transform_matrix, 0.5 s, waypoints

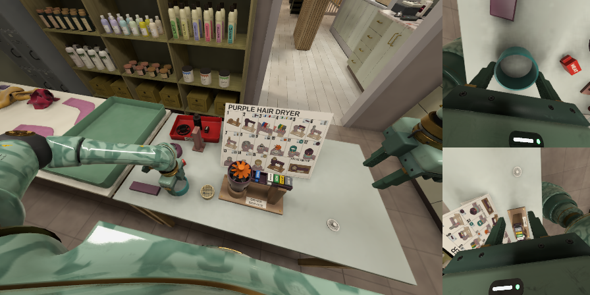R 357 -303 335, -1 1 -100, -100 2 1, 48. L 348 256 41, 1 -1 -100, 100 -1 1, 83. Base. Head 12 52. Camera 121 16 643, 60 13 -79, 21 -98 0
right matrix: -0.018 -1.000 -0.013 0.357 -1.000 0.018 0.012 -0.303 -0.012 0.013 -1.000 0.335; gripper: 0.048
left matrix: 0.011 1.000 0.006 0.348 1.000 -0.011 -0.009 0.256 -0.009 0.006 -1.000 0.041; gripper: 0.083
base: 0.000 0.000 0.000
head: 0.210 0.908

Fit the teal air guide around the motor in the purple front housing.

left matrix: 0.011 1.000 0.007 0.329 1.000 -0.011 -0.009 0.216 -0.009 0.007 -1.000 0.155; gripper: 0.077
head: 0.208 0.907
